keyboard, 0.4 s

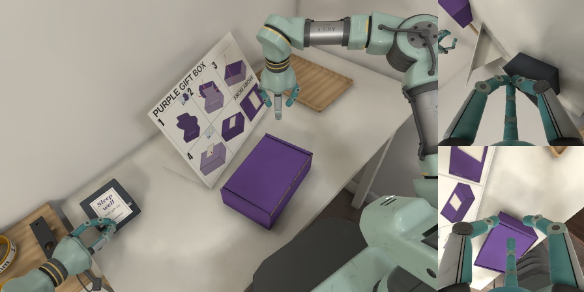R 92 626 655, 4 100 5, 79 0 -61, 47, tips 0 -32 147, 27 16 147, -27 16 147. L -389 716 358, 42 37 83, -29 92 -26, 3, tips 0 9 147, 8 -6 148, -7 -5 148. Base. Camera 798, -10 76 64, 99 13 0

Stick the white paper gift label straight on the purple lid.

L> r4 x3 thumb 0 -13 -5 index -9 6 -9 middle 10 6 -9
